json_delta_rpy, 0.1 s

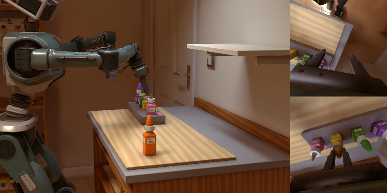R 541 66 1009, 34 4 -94, -10 100 1, 22. L 369 271 1048, 1 -1 -100, -28 96 -1, 80. Base. Camera 357 -1782 1320, 9 98 -18, 100 -10 0

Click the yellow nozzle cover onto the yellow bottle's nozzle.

{"right": {"position": {"x": -0.2, "y": 0.0, "z": 1.3}, "grip": 0.11}}
